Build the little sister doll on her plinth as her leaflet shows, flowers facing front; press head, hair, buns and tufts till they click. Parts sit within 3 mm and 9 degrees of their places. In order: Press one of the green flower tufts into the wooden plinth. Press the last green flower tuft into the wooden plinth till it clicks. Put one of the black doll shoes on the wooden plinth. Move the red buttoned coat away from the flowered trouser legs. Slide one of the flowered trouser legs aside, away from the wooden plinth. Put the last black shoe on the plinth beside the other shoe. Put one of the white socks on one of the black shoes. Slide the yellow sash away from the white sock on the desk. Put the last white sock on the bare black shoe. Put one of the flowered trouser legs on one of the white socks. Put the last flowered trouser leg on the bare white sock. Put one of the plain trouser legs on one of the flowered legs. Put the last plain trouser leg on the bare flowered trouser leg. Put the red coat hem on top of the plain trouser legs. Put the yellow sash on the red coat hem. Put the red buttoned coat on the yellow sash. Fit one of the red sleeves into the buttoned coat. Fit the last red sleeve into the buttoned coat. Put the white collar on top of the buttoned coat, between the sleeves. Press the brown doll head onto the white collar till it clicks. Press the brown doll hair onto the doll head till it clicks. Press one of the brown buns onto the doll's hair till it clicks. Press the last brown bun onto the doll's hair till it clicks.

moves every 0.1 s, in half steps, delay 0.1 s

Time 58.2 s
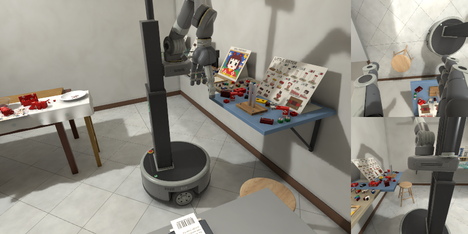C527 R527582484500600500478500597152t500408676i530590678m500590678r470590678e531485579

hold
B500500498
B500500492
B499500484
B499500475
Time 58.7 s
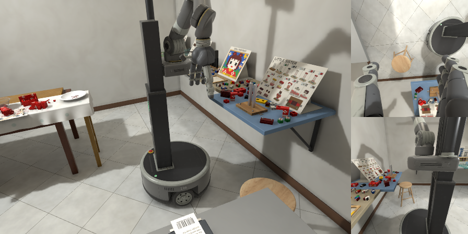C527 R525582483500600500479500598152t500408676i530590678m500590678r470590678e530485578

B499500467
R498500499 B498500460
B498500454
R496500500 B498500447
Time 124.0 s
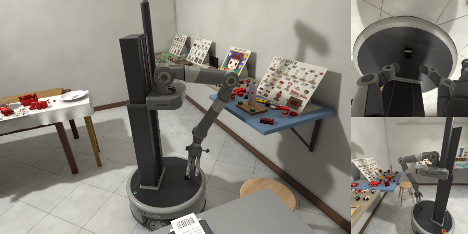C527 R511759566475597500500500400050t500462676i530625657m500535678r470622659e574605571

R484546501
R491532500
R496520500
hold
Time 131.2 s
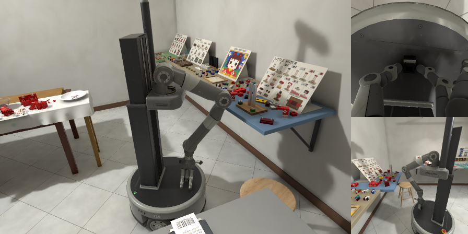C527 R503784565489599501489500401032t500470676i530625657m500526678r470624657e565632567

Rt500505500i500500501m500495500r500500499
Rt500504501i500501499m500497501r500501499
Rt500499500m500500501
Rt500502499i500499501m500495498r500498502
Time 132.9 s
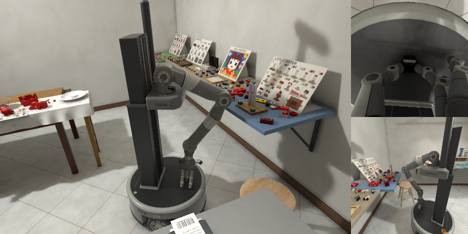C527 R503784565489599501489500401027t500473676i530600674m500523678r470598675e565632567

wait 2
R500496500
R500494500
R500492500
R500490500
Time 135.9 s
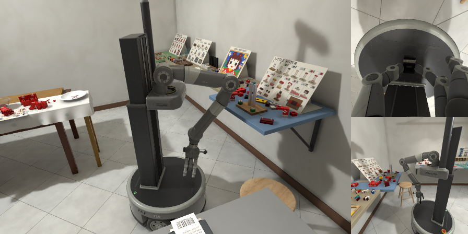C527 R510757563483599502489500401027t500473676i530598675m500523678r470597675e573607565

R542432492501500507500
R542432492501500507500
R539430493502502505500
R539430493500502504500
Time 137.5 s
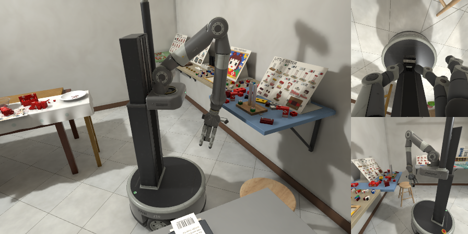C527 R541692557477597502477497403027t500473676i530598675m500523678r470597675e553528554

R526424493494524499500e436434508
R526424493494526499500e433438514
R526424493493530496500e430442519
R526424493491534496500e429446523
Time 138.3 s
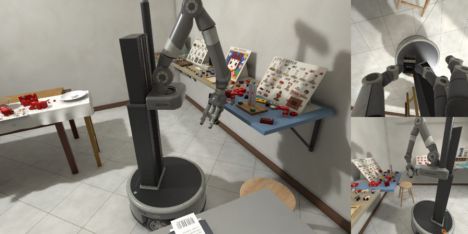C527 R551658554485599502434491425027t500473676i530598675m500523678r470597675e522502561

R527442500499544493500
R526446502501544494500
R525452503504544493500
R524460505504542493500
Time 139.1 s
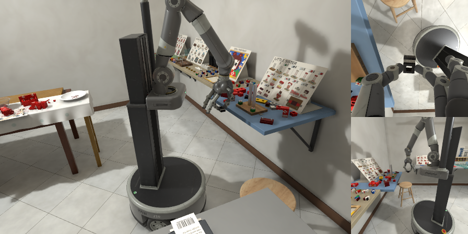C527 R561639555497599510403499476027t500473676i530598675m500523678r470597675e502494564

R504496502503506499500
hold
hold
hold
B501500500
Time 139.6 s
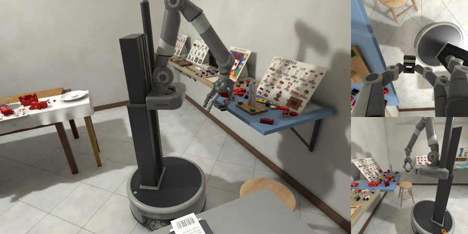C527 R562638555498599511402500480027t500473676i530598675m500523678r470597675e501494564

B508500500
B521500500
B536500500
B547500500
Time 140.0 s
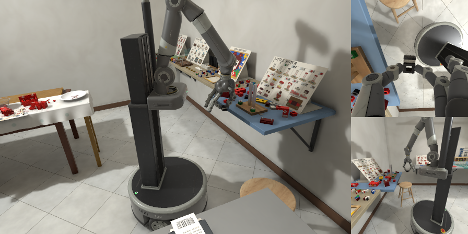C527 R565638555499599511402501480027t500473676i530598675m500523678r470597675e505494563

B554500500
B556500499
B554500499
B548500500
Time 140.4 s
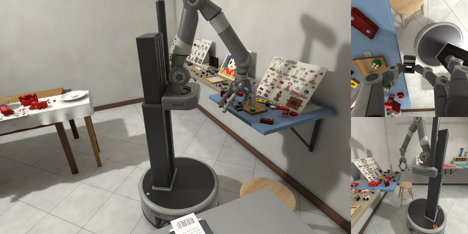C527 R588638550498599511402501480027t500473676i530598675m500523678r470597675e527494559

B538500500
B524500500
hold
R496498500
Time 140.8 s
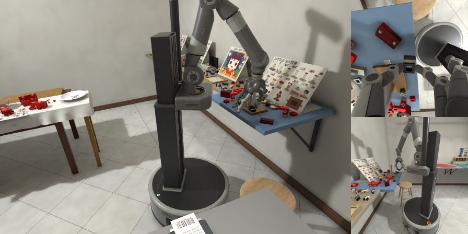C527 R605638547498599512402500480027t500473676i530598675m500523678r470597675e544494556

hold
hold
hold
hold
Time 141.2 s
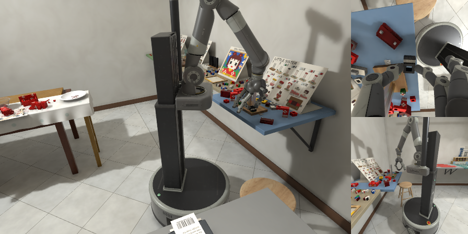C527 R605638547498599511402500480027t500473676i530598675m500523678r470597675e544494556

R500512500
R502524501
R502532501
R501538503
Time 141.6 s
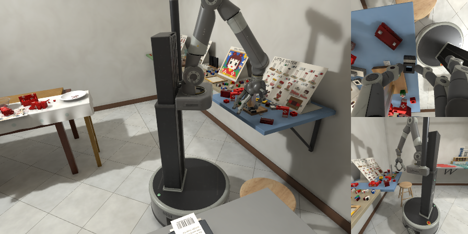C527 R605641547498599511402500480027t500473676i530598675m500523678r470597675e547495555

R499538502t500505499i500499500m500491497
R500536500
R500530500
R500524500
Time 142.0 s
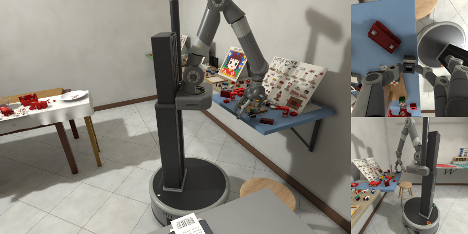C527 R605649548498599512402500480027t500473676i530597675m500523677r470597675e555498554

R500518500
R500514500
R500510500
R500506500
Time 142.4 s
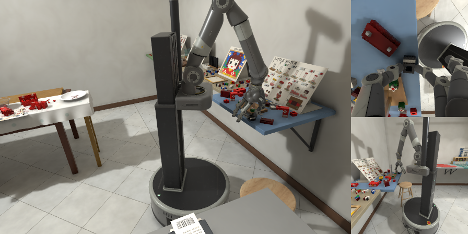C527 R605654548498599511402500480027t500472676i530597675m500523677r470597675e559499554

hold
R500502500
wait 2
Rt500503499m500496499
Rt500500501m500499500
Rt500498500m500501500
R500502500t500497500m500503500
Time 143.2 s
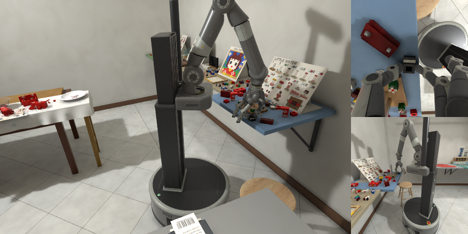C527 R605654548498599511402501480028t500472676i530597675m500524678r470597675e559500553

Rt500496500m500504500
Rt500492500i500508496m500509500r500508496
Rt500488499i500518490m500513500r500516491
Ri500520488m500511500r500516490
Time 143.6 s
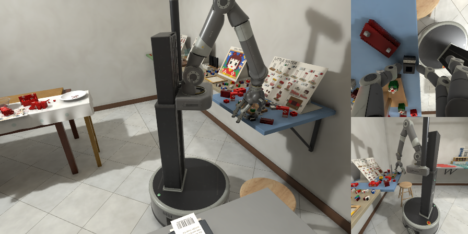C527 R605655548498599511402500480040t500466676i530601673m500530678r470602673e560500553

Rt500494500i500517488r500516489
Ri500511492m500503500r500512490
Ri500507494r500509493
Rr500505496
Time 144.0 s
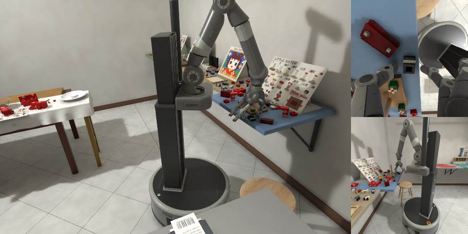C527 R605655548498599511402500480057t500458676i530622659m500539678r470620660e560500553

Ri500501499r500503498
Ri500503497
R500494500i500503497
R500484500i500505496
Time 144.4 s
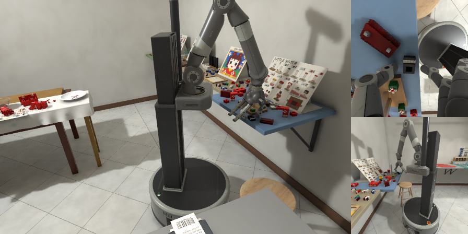C527 R605654548498599511402500480057t500458676i530621660m500539678r470624658e560500553

R500468500500494500500
R500452500499484497500i500505496
R500456500497470496500i500504497
R498476499496452496500i500501498
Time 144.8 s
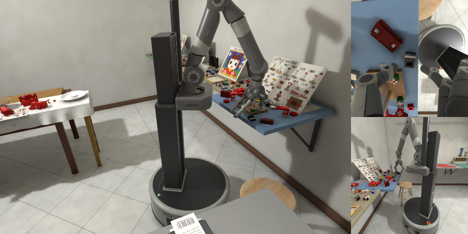C527 R605646548499599511404502472057t500458676i530624658m500539678r470623658e553497555

R501494498494440495500
R501498498494436495500i500501499
R501498498496436496500i500505496
R501496498497438496500i500505496
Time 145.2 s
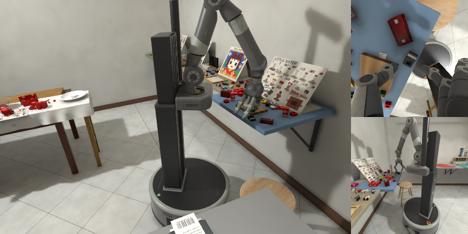C527 R605644547499600506427503432057t500458676i530621660m500539678r470623658e549496555

R502496496497438496500i500502498
R501496498497436496500
R501496498497438496500i500501499
R501494498496438498500
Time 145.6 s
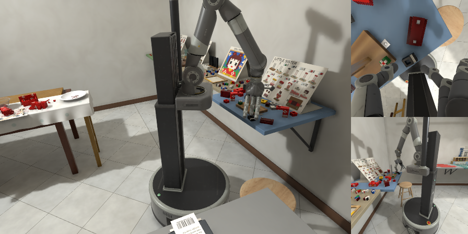C527 R605644547500600503467503406057t500458676i530622659m500539678r470623658e548495555

R500496500496438498500
R500498500496442498500
R499506497498454499500
R500518500498476499500
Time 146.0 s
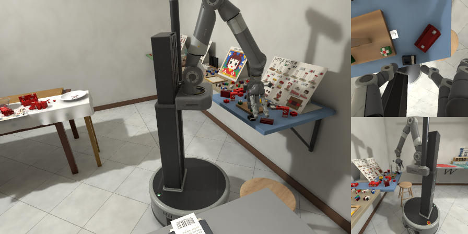C527 R606643546500600500513500401057t500458676i530623658m500539678r470623658e546495555

R500522500499492502500
R500512500
hold
hold
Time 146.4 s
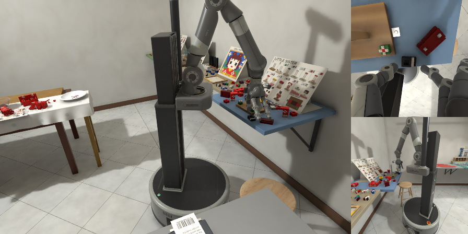C527 R606646546499600500520500402057t500458676i530623658m500539678r470623658e550496554

hold
R499512502
R501524503
R502530501499500497500
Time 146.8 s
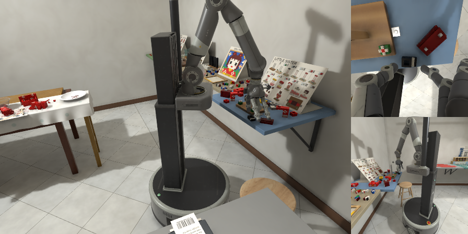C527 R605648546499600500519500402057t500458676i530623658m500539678r470623658e551496554

R500528500
R497524501
R500518500
R502512501500500500500
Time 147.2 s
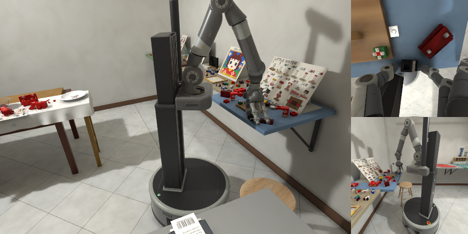C527 R605654547500600500519500402057t500458676i530623658m500539678r470623658e557498553

R500508500
R500506500
hold
hold
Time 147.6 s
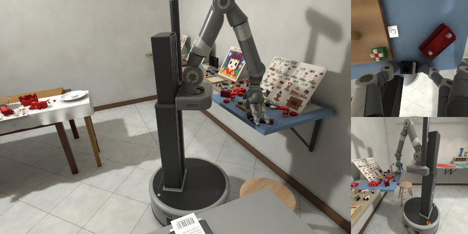C527 R606655547500600500519500402057t500458676i530623658m500539678r470623658e559499553

Rt500509500i500501499m500492500
R500500500t500502500m500498500
Rt500505499i500499501m500494499r500499501
Rt500507498i500495504m500491498r500494505
Ri500491507r500490508
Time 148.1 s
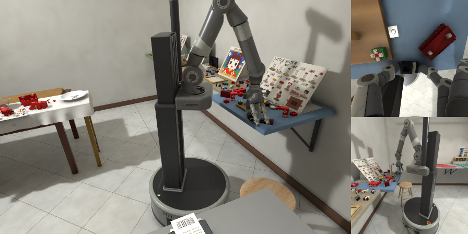C527 R606655547500600500519500402050t500462676i530622659m500535678r470623658e559499552

Rt500506499i500491507m500493499
Ri500492506r500492506
Ri500492505m500493499r500492505
Ri500493505r500492505
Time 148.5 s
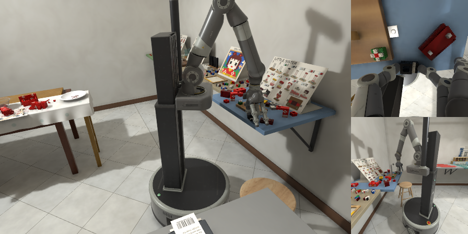C527 R606655547500600500519500402043t500465675i530613667m500532677r470613666e559499553

Rt500505500i500493504r500493504
Ri500494503r500493504
Ri500498501r500493504
Ri500496502r500494503
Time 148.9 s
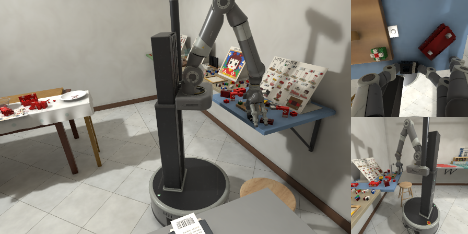C527 R606655547500600500519500402043t500465676i530603673m500532677r470604672e559499553

hold
R501498498
Ri500497501r500497501
R500494500
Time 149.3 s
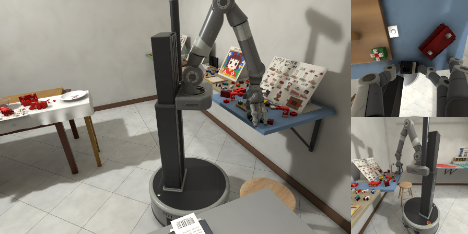C527 R606655547500600500519500402043t500465676i530600674m500532677r470598675e558499553

R499490502i500497501r500497501
R500484500i500497501
R500478500
R500470500
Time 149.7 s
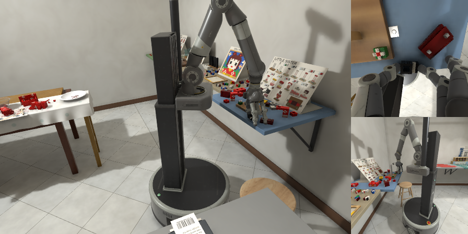C527 R606653547500600500519500402043t500465676i530596676m500532677r470595676e556498553

R499462502500504500500
R502450510500520500500
R501440521502538501500
R501430530502552501500
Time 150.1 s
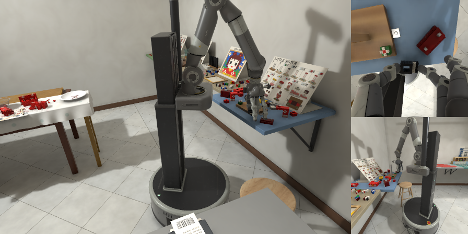C527 R606645547501600500513500401043t500465676i530595676m500532677r470594676e548495555

R502426532499562502500
R503424535499566502500
R506424538500568500500
R504426542502568501500
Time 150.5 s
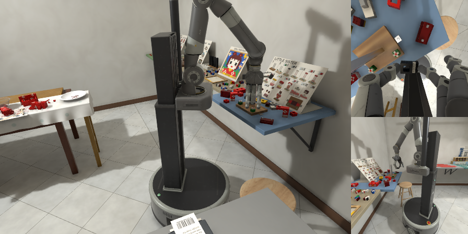C527 R606628554501600499468500405043t500465676i530595676m500532677r470594676e533492558

R506428543502566501500
R509432549502564501500
R515438556502558501500
R523450562501548503500
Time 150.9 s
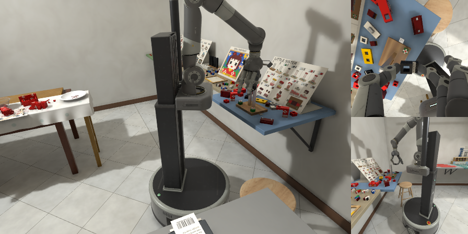C527 R607612564501600500426501433043t500465676i530595676m500532677r470594676e523491560

R532464562499540502500
R534486548500530500500
R529504528502522501500
R517516511
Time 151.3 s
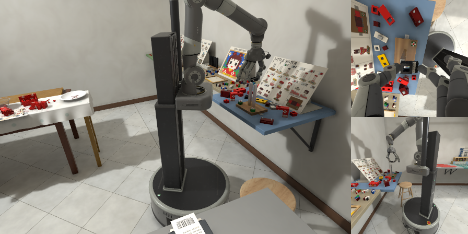C527 R613604577500600499409500460043t500465676i530595676m500532677r470594676e526491561

R508522502501502498500
R500516500501500498500
hold
hold
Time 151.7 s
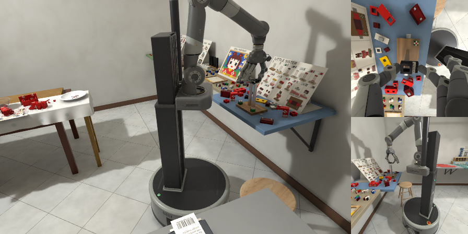C527 R616608578500600500407500464043t500465676i530595676m500532677r470594676e530492561

R501506498
R501512498
R501516498
R501518498
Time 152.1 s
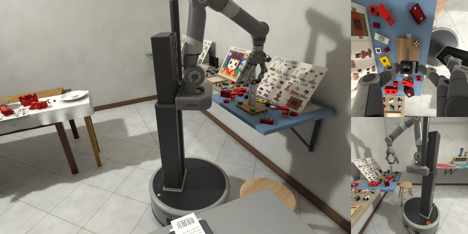C527 R616609578500600500407500464043t500465676i530595676m500532677r470594676e531492561

R500522500
R500526500
R500540500498498499500
R500552500500500500500
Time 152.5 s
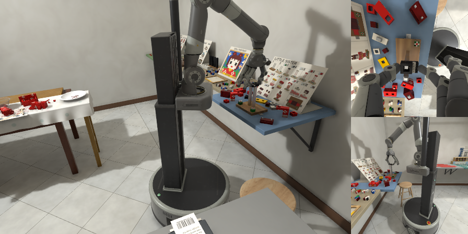C527 R616614578500600500407500464043t500465676i530595676m500532677r470594676e534492561

R501554498511500505500
R501544494524500510500
R502538492530500511500
R503536495532500511500
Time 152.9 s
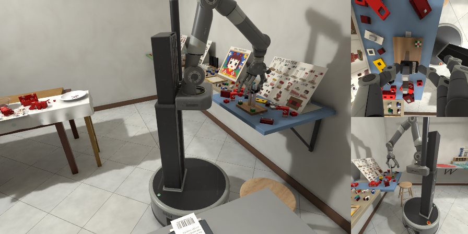C527 R616625578496600508407499464043t500465676i530595676m500532677r470594676e543494560

R503536495534500512500
R504536493534500512500t500507499m500492499e563524458
R501538494530500511500t500507498m500495499
R500542496525500508500m500495499
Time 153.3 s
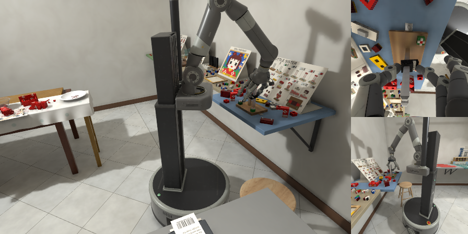C527 R616633577487594531407499463036t500467676i530595676m500526676r470594676e556498554

R499550497513500504500t500507499m500494499
R499556497t500506499
R498552499
R498542499500502500500
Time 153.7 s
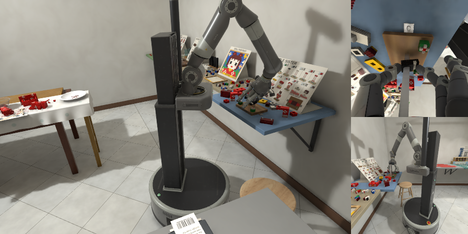C527 R617644577483589542407500463035t500468676i530595676m500527677r470594676e568504548

R498528499
R498518499
hold
R500512500
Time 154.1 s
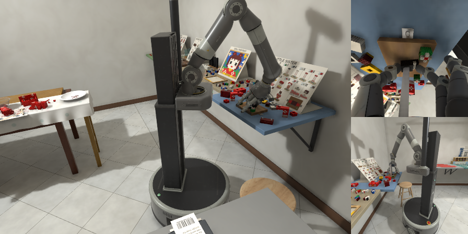C527 R616649577483589542407499464035t500467676i530595676m500526676r470594676e572507546

hold
hold
Rt500504499m500497500
Rt500501500m500500501
Rt500498500m500501500
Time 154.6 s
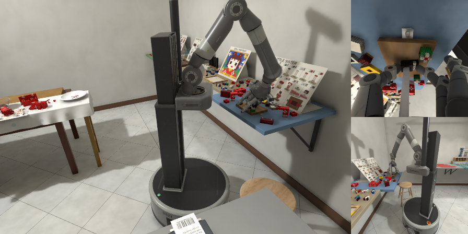C527 R617650577482589542407499464036t500467676i530595676m500527676r470594676e572507547

Rt500497500m500503501
Rt500496500m500505501
Rt500492500i500508496m500511503r500509496
Rt500485500i500517491m500524503r500517491
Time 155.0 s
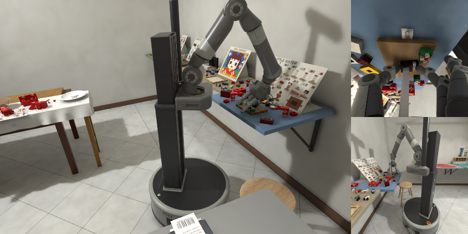C527 R616650577483589542407499464041t500464676i530595676m500528675r470595676e572507546

Rt500478500i500517490m500534502r500517490
Rt500468499i500516489m500530500r500516489
Rt500460497i500514490m500525500r500514489
Rt500462495m500515500r500511492
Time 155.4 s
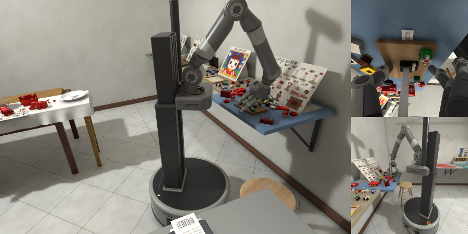C527 R616651577484589542407500464101t500439676i530615664m500564678r470615665e572507546

Rt500484499i500506495r500507494
Rt500500501i500502498
Rt500507502i500502498
Rt500506502i500504496r500503497
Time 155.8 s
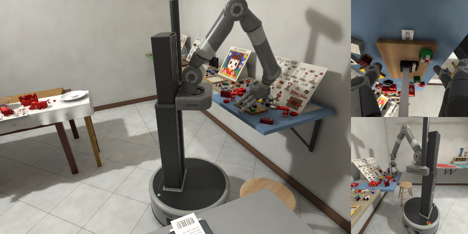C527 R616651577484589542407500464133t500418675i530621660m500575678r470621661e573507546

Rr500503497
Rr500503497
Ri500503497
R501496498r500503497
R502486492i500503497r500503497
R503466490501494498500
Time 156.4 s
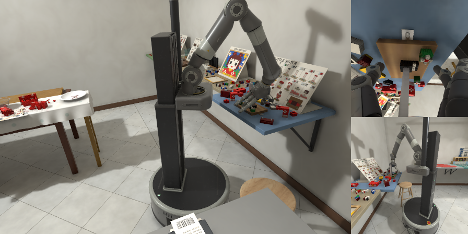C527 R617651577484589542407500464129t500422676i530621660m500575678r470617663e572507546

R501440494504486496500
R491424513508472488500i500503497
R478418540510456480500r500506495
R465426567507446477500
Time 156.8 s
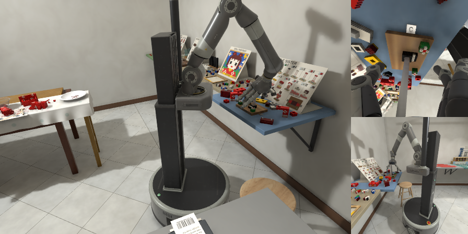C527 R616639576483589543412506454129t500422676i530621661m500575678r470616665e564502548

R455442587503442475500i500503497
R449458600500442473500r500505496
R446468605495446473500i500503497r500505496
R446476605493446474500i500503497r500505496
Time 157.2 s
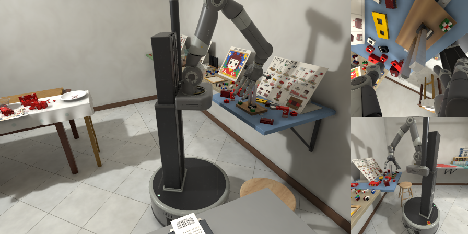C527 R607625594484591537442522422129t500422676i530619662m500575678r470619662e547495556

R449482604492446476500i500503497r500504496
R459488600493442479500i500503497
R472494593493438479500
R486502582495436479500i500505496
